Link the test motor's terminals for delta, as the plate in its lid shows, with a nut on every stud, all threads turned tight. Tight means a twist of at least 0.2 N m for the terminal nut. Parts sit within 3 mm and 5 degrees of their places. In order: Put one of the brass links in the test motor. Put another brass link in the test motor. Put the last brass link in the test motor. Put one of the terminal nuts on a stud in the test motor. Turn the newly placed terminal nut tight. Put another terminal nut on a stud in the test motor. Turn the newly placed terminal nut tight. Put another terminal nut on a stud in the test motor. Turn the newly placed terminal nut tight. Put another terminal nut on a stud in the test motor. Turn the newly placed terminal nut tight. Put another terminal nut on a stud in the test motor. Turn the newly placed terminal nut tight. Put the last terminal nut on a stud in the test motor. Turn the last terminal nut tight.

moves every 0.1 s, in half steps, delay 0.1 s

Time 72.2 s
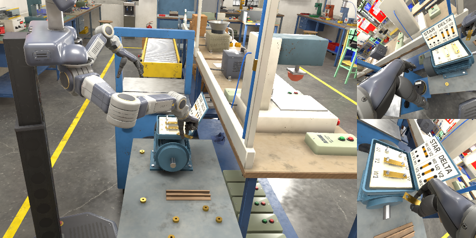C525 R515660555502600502548497587007t515531625i515562626m507544569r490541561l479540556e463596465 L445614613500600500407500462096t515512623i521394624m504394625r487393622l472396602e397604547

R463442587502462501500e541486546
R465458592500466500500e547494560
R465472600500468500500e548500570
R468490603500468500500e546508578
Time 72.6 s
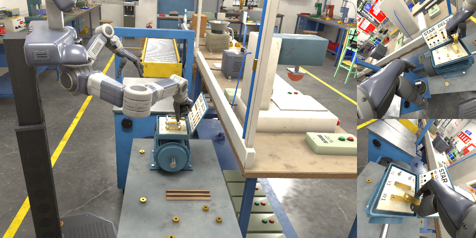C525 R508650575501600503522497597007t515531625i515562626m507544569r490541561l479540556e472593475 L445614613500600500407500462096t515512623i521394624m504394625r487393622l472396602e397604547

R470504603500470500500e543516588
R474516591500474500500e534518583
R480522576500480500500
R485522556502486501500
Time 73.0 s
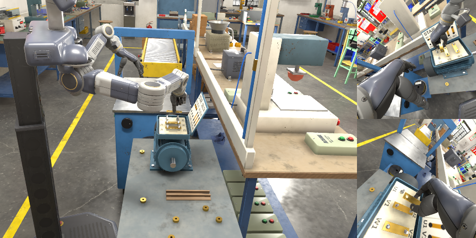C525 R503651596500600502501498600007t515531625i515562626m507544569r490541561l479540556e481595493 L445614613500600500407500462096t515512623i521394624m504394625r487393622l472396602e397604547

R488522539503488499500
R492522523
R497520510
R496512503
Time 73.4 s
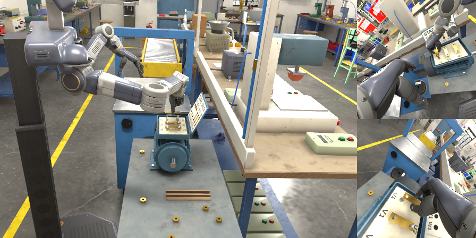C525 R501657604499600503494497600007t515531625i515562626m507544569r490541561l479540556e483600502 L445614613500600500407500462096t515512623i521394624m504394625r487393622l472396602e397604547

R497504501
hold
hold
R497500501500498500500
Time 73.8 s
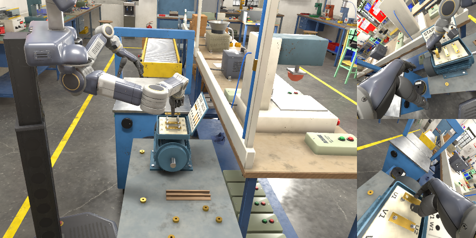C525 R501658604499600503494497600007t515531625i515562626m507544569r490541561l479540556e483601502 L445614613500600500407500462096t515512623i521394624m504394625r487393622l472396602e397604547

R497504501
R496506503
R496508503
R497508501
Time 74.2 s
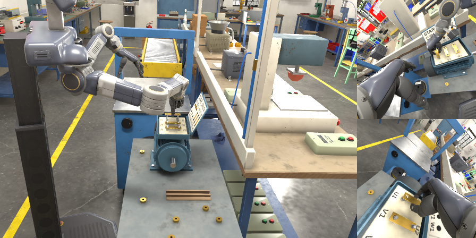C525 R501659604499600503493497600007t515531625i515562626m507544569r490541561l479540556e483602503 L445614613500600500407500462096t515512623i521394624m504394625r487393622l472396602e397604547

R497508501
R497508501e502498505
R497510501
R497512501
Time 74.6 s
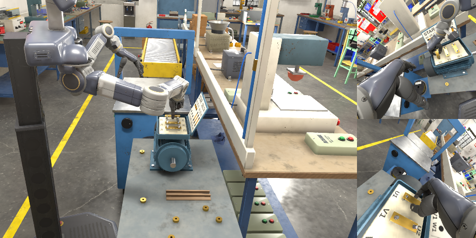C525 R501661604499600503493497600007t515531625i515562626m507544569r490541561l479540556e483602503 L445614613500600500407500462096t515512623i521394624m504394625r487393622l472396602e397604547

R497512501
R497508501
R497504501t501504499i500496499
Rt500501500i500499500
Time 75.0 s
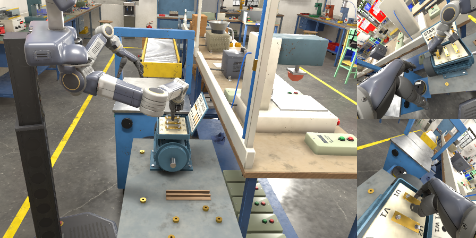C525 R501664604499600503493497600007t515531625i515562626m507544569r490541561l479540556e483604503 L445614613500600500407500462096t515512623i521394624m504394625r487393622l472396602e397604547

R497500501t500499500i500501500
Rt500498500i500502500
Rt500497500i500503500
Rt500496500i500504500
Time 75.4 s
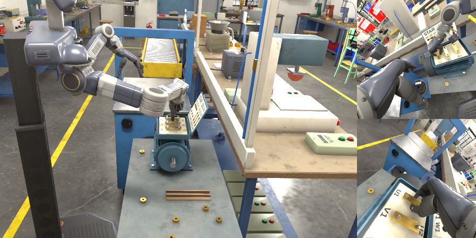C525 R501664604499600503493497600009t515529625i515564626m507544569r490541561l479540556e483604503 L445614613500600500407500462096t515512623i521394624m504394625r487393622l472396602e397604547

Rt500495500i500505500m500500502r500500502l500500502
hold
Rm500500502r500500502
Rm500500502r500500502l500500502
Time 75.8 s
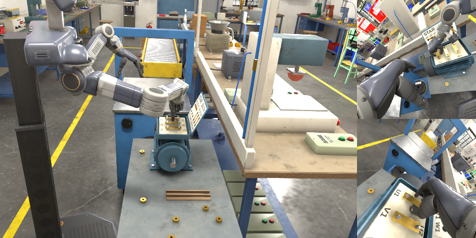C525 R501664604499600503493497600017t515524625i515569626m507544571r490541564l479540557e483604503 L445614613500600500407500462096t515512623i521394624m504394625r487393622l472396602e397604547

Rm500500502r500500502
Rm500500502
Rm500500502r500500501l500499501
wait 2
Re498514503
R496498503e491542504
Re484564507
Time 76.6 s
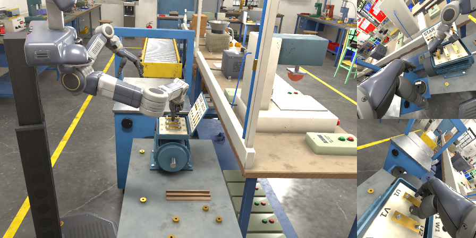C525 R501664604499600503493497600017t515524625i515570626m507543574r490541566l478539559e483605503 L445614613500600500407500462096t515512623i521394624m504394625r487393622l472396602e397604547

Re478572511
Re475572516
Re475566520
R497500501498500499500e472562526
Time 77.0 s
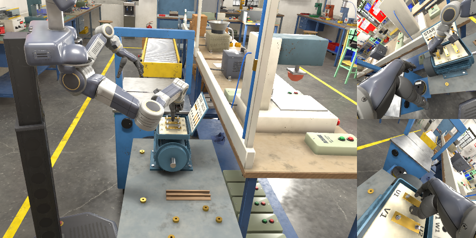C525 R501664604499600503493496600017t515524625i515570626m507543574r490541566l478539559e478620505 L445614613500600500407500462096t515512623i521394624m504394625r487393622l472396602e397604547

R497498501e470558529
Re468554533
Re469552535
Re467546539
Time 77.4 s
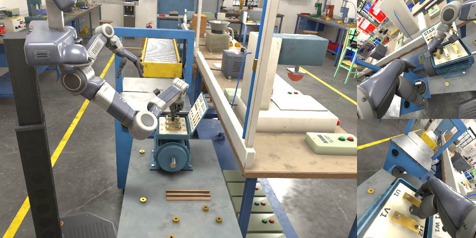C525 R501664604499600503493497600017t515524625i515570626m507543574r490541566l478539559e472633510 L445614613500600500407500462096t515512623i521394624m504394625r487393622l472396602e397604547

Re468540542
Re468534542
R497500501e475526532
Re489512516
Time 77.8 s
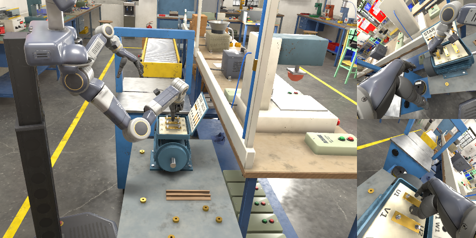C525 R501664604499600503493497600017t515524625i515570626m507543574r490541566l478539559e464642519 L445614613500600500407500462096t515512623i521394624m504394625r487393622l472396602e397604547

hold
hold
R497478501498500499500
R492456502
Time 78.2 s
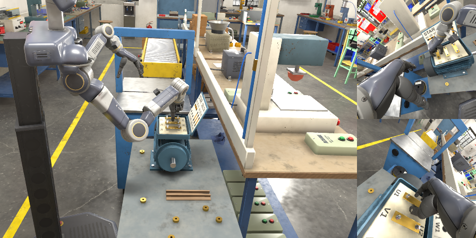C525 R501664604499600503493497600017t515524625i515570626m507543574r490541566l478539559e463644521 L445614613500600500407500462096t515512623i521394624m504394625r487393622l472396602e397604547

R468444508497498496500
R443448512497496494500
R420472517497494494500
R411498517497494496500
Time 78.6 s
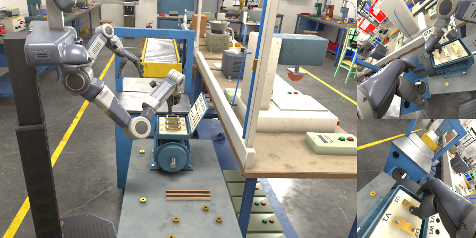C525 R495654605502600501492499600017t515524625i515570626m507543574r490541566l478539559e465642523 L445614613500600500407500462096t515512623i521394624m504394625r487393622l472396602e397604547

R441506511
R479502504
R497500501500500500500
hold
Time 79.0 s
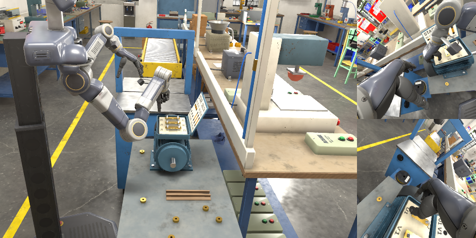C525 R483654607504600500489500599017t515524625i515570626m507543574r490541566l478539559e462645523 L445614613500600500407500462096t515512623i521394624m504394625r487393622l472396602e397604547

hold
Rt500496501i500505501m499500505
Rt500485501i502516501m499504521
R497498501t500473500i505527500m498525542
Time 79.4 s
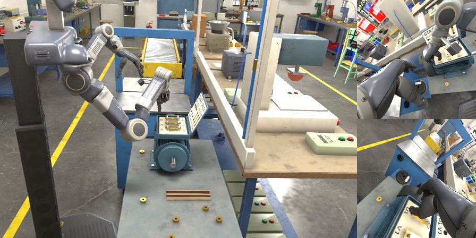C525 R483654607504600500489500599018t515523625i515571626m506543575r490541566l478539559e462645523 L445614613500600500407500462096t515512623i521394624m504394625r487393622l472396602e397604547

Rt500470498i505526499m499549545
Rt500477497i506520497m499557528
Rm502536508
Ri503505499m502519500
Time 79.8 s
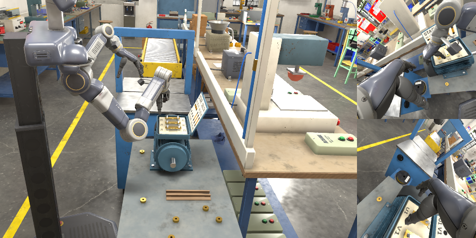C525 R483654607504600500489500599087t515492624i521601626m504587626r490541566l478539559e462645523 L445614613500600500407500462096t515512623i521394624m504394625r487393622l472396602e397604547

hold
hold
hold
hold
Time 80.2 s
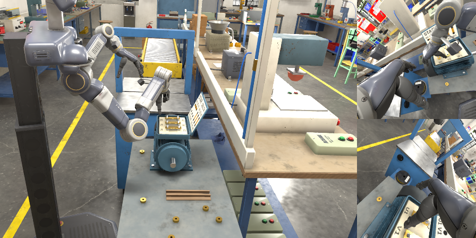C525 R483654607504600500489500599096t515487623i524604625m506606626r490541566l478539559e462645523 L445614613500600500407500462096t515512623i521394624m504394625r487393622l472396602e397604547

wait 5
R478514502499498497500t500513502i500493501m500493500
R460532503500498496500t500517502i500488501m500488500
R442550505500496496500t500515501i500490500
R434566507501494494500t500510500m500489500
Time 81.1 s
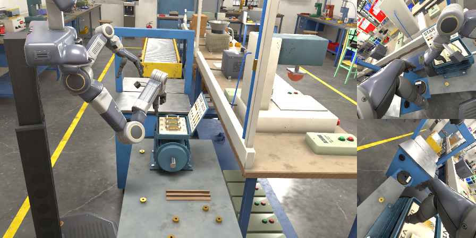C525 R478659608506600500488501599079t515501625i523594627m506597626r490541566l478539559e459647523 L445614613500600500407500462096t515512623i521394624m504394625r487393622l472396602e397604547

R436582508501494494500t500510500i500494499m500489500
R444592506501496494500t500513500i500490500m500488500
R458600502501496494500t500511500i500489500m500488500e431534475
R469604499501494494500t500508500i500489500m500488500
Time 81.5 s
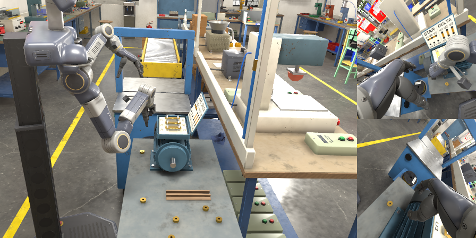C525 R465677609510599501484501599055t515514625i523584626m506584626r490541566l478539559e444657519 L445614613500600500407500462096t515512623i521394624m504394625r487393622l472396602e397604547

R476604498500494496500t500502500i500491500m500494500
R479600497500496496500t500502500i500495500m500495500
R485586498502496497500t500501499m500498499
R487570499502498497500t500504499i500498499m500496499r500500498l501500498
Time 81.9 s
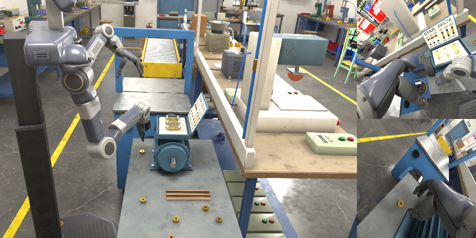C525 R461700609513599502481501598040t515519625i523575626m506574626r490541566l478539559e430662515 L445614613500600500407500462096t515512623i521394624m504394625r487393622l472396602e397604547

R491552500t500501500i500499500m500499500r500500501l501500500
R494536499501498498500i500499500
R496518500m500501500r500500501l500500501
hold
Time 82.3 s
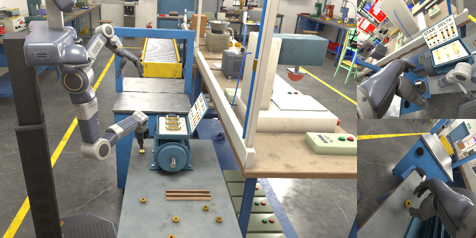C525 R459710609515599503479500598037t515521625i523573626m506573625r490541566l479539559e425663515 L445614613500600500407500462096t515512623i521394624m504394625r487393622l472396602e397604547

hold
hold
R500512500
R503526502
R503532502
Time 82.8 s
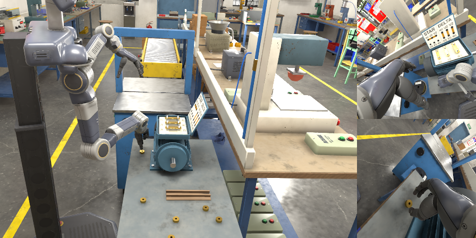C525 R459712609515599503479500598037t515521625i523573626m506573625r490541566l479539559e424663515 L445614613500600500407500462096t515512623i521394624m504394625r487393622l472396602e397604547

R503530502t500502500i500497500m500498500
R502526501t500505499
R502518501t500504500i500497500m500497500
R500512500t500505500i500495500m500496500
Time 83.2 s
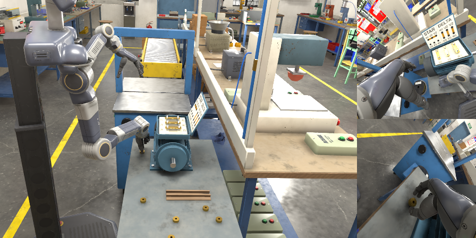C525 R460719609515599503479500598032t515523624i523571626m506571625r490541566l479539559e425663515 L445614613500600500407500462096t515512623i521394624m504394625r487393622l472396602e397604547

R500508500i500495500m500496500
Rt500504500i500494500m500496500
Rt500505500i500494500m500496500
Ri500494500m500496500
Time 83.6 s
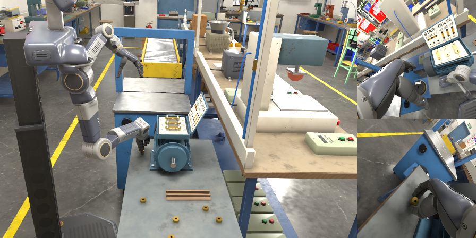C525 R461720609515599503479500598023t515527625i524565626m506567625r490541566l479539559e426663515 L445614613500600500407500462096t515512623i521394624m504394625r487393622l472396602e397604547

Rt500499500i500499500m500496501
Rm500495500
Rt500503499i500496499m500500499
Rt500510498i500494499m500499499r500500499l500500499
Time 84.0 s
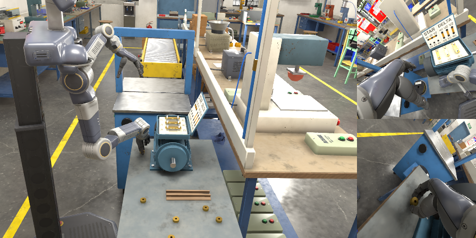C525 R461720609515599503479500598022t515526625i524564626m506563626r490541566l479539559e426663515 L445614613500600500407500462096t515512623i521394624m504394625r487393622l472396602e397604547

Rt501515497i499492498m500498498r500500497l500500497
Rt502516496i499492497m500495498l501500497
R496494500i498491497m500494498r500500497
R496486500r500500497l501501497
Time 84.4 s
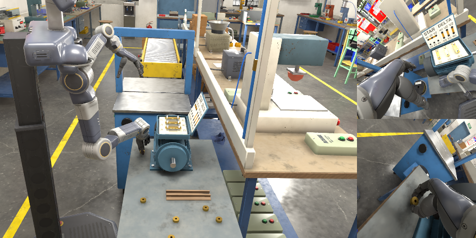C525 R461720609515599503479500598019t514529625i524563626m506563625r490540563l479539557e426663515 L445614613500600500407500462096t515512623i521394624m504394625r487393622l472396602e397604547

R496474500
R494466499r500500497l500500498
R492462498r500500497l500500498
R492462498
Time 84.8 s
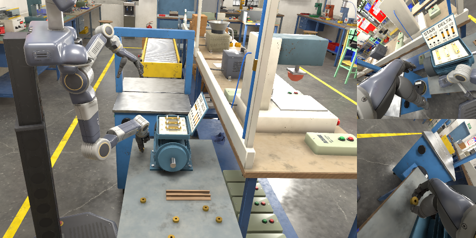C525 R460715609515599503479500598018t514529625i524563626m506563625r490540560l479540554e425663515 L445614613500600500407500462096t515512623i521394624m504394625r487393622l472396602e397604547

R494476499
R497492501r499501498l500501499
hold
hold
